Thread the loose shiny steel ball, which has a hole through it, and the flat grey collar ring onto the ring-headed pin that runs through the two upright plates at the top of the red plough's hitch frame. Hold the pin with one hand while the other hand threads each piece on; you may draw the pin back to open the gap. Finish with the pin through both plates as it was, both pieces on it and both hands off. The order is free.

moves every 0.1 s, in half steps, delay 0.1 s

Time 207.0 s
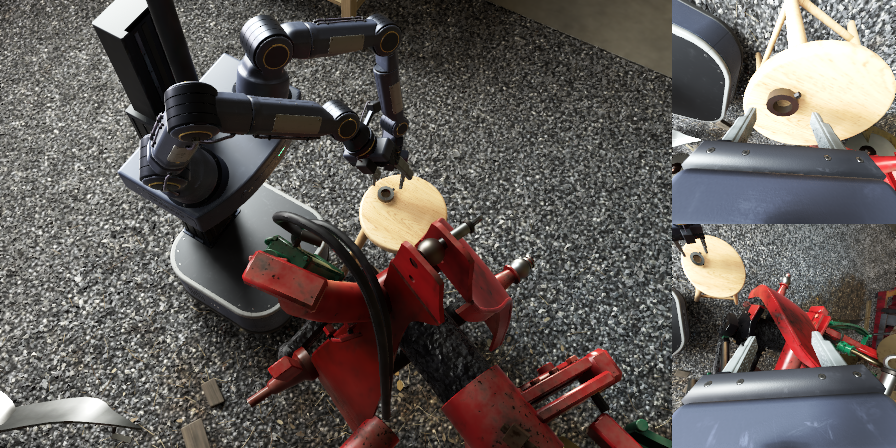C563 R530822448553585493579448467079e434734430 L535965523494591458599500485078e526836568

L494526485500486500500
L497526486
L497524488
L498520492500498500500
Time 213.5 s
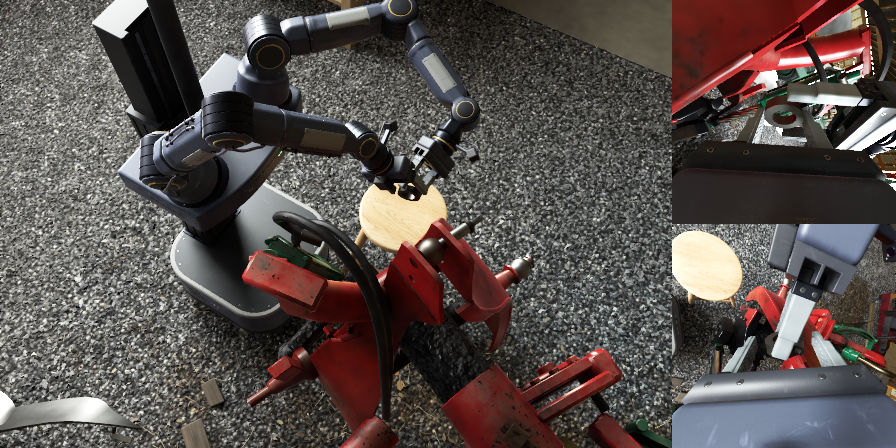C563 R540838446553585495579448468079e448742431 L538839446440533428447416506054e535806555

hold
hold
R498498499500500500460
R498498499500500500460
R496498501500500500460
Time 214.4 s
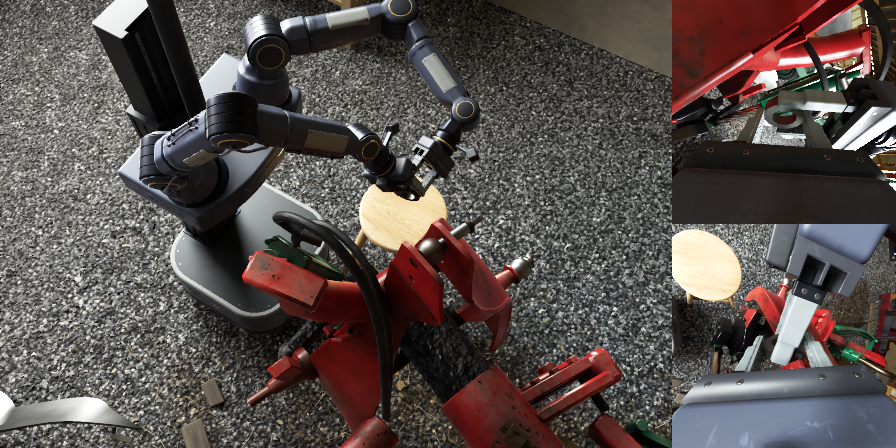C563 R541840446553585495579448468056e450743431 L538839446440533428447416506054e535806555

R498498499500500500490
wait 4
L498498499500500500518
hold
hold
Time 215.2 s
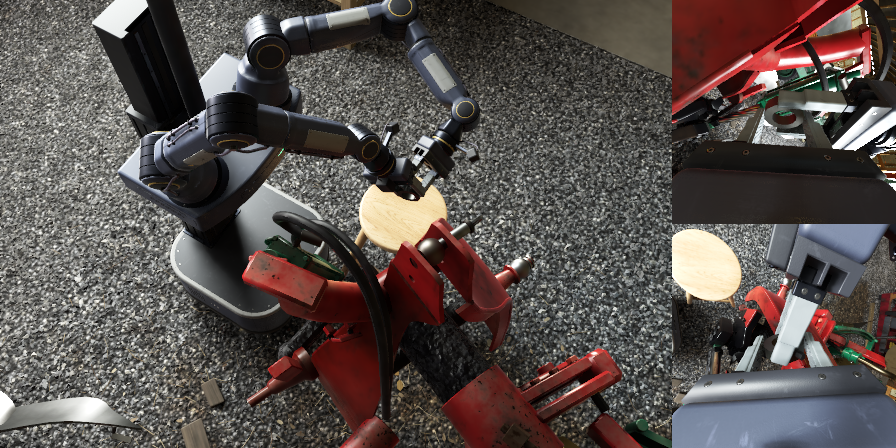C563 R541840446553585495579448468056e450743431 L538839446440533428447416506054e535806555

hold
hold
hold
L499496504
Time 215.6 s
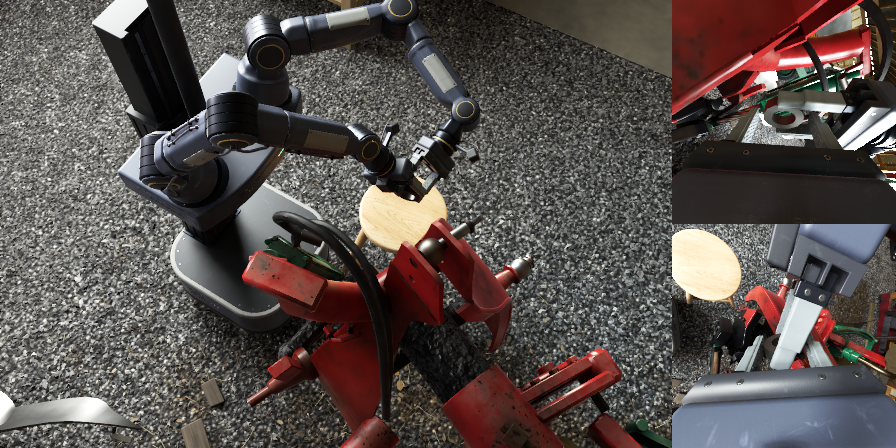C563 R541840446553585494579448468056e450743431 L538838446440533428447416506072e535806555

L505494511
L513490519
L521486528
L528482536
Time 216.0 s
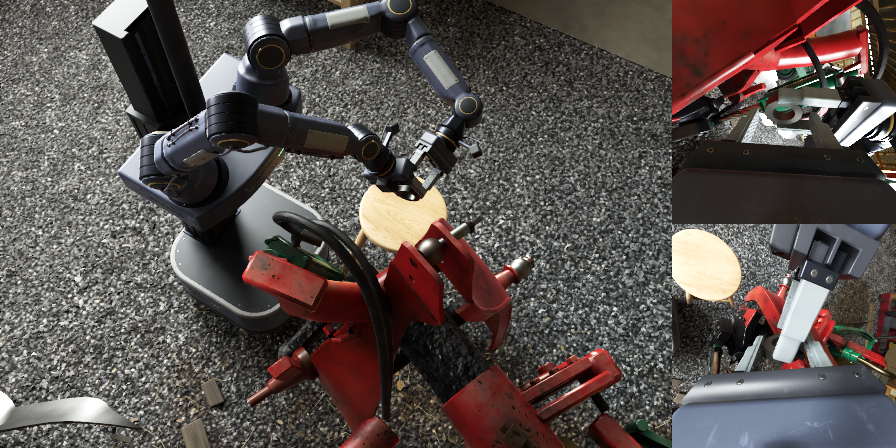C563 R541840446553585495579448468056e450743431 L541837449440533428447416506072e535806556

L533478543
R490486494500502500500 L539472542500496502500
R480464484498506500500e473484499 L545468530500490506500
R467440467497512503500e453474495 L545462507499482513500
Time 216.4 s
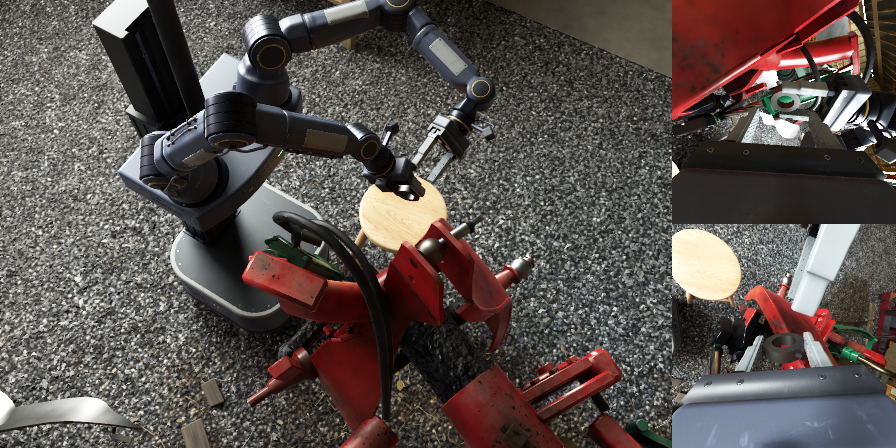C563 R540838445553585494579448467056e449742431 L549832457441533426448415505072e534803560

R459418450495518503500e442468490 L545458481499472519500
R460404438493524506500e442468490 L538454455498468523497
R463398435494530508500 L535454440496466526500
R470400439494532508500 L529454433494466524500
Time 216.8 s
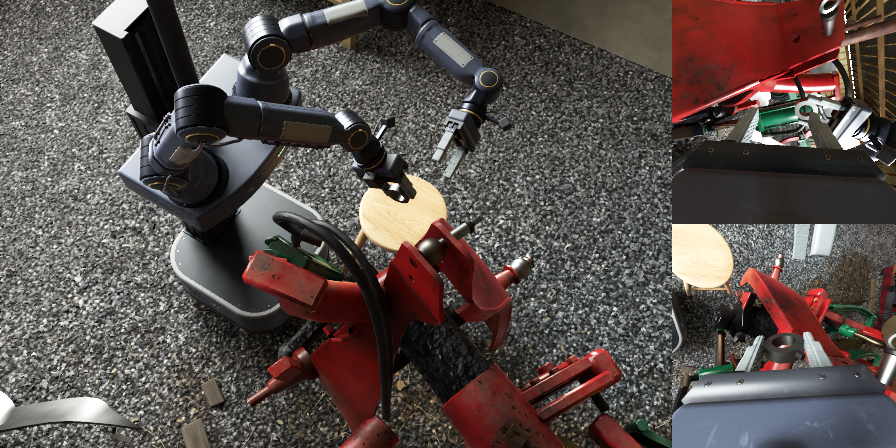C563 R533820435548586483575449458056e437735429 L559823452453524415461408497072e534802560

R479398441496534507500 L526452432492466525497
R488394437495534505500 L524450432492466527497
R496400433497532505500 L522450439492468525500
R504406425497530503500 L521448443490470525500
